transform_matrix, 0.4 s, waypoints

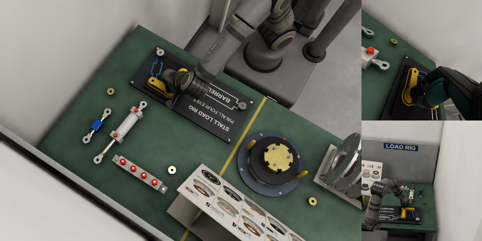R 383 -209 61, 0 0 -100, -43 -90 0, 14, tips 10 20 105, 15 56 105, 5 37 59. Base. Camera 789 38 1066, -30 -14 -94, -53 85 4
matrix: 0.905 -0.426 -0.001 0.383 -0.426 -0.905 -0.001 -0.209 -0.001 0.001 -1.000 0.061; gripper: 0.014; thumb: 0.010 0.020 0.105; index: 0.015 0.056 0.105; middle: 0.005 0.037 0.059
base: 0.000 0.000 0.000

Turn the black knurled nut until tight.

matrix: 0.904 -0.427 -0.001 0.384 -0.427 -0.904 0.000 -0.208 -0.001 0.000 -1.000 0.061; gripper: 0.020; thumb: 0.014 0.017 0.105; index: 0.011 0.062 0.105; middle: 0.005 0.037 0.058
